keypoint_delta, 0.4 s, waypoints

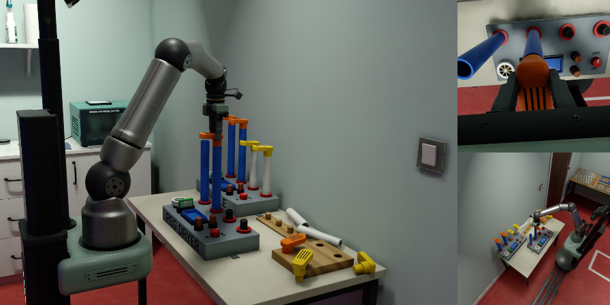R -41 315 1656, 1 100 0, 47 0 -88, 37. Base. Camera 662, 0 22 98, 100 -2 0

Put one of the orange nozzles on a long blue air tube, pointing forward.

R501507501503501490493501507 B500500500
